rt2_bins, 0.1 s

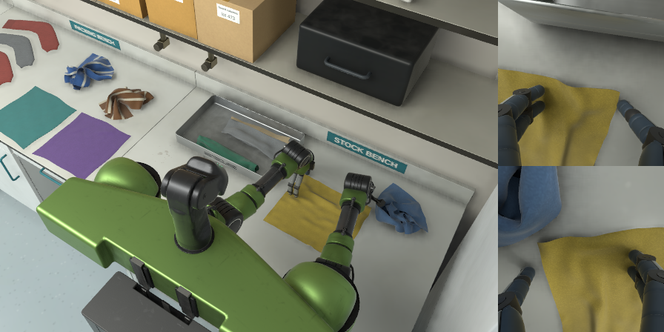R 728 -98 16, 0 1 -100, -100 3 0, 125, tips 0 -72 145, 12 71 147, -12 71 147. L 733 126 16, -1 0 -100, 100 5 -1, 97, tips 0 58 145, 12 -56 146, -12 -56 146. Base. Camera -278 -325 1437, 53 36 -77, 55 -84 -1

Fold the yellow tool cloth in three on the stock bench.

0 128 128 129 128 128 128 5 128 128 128 128 128 128 128 128 128 128 128 129 128 128 128 61 128 128 128 128 128 128 128 128 128 128 128 128
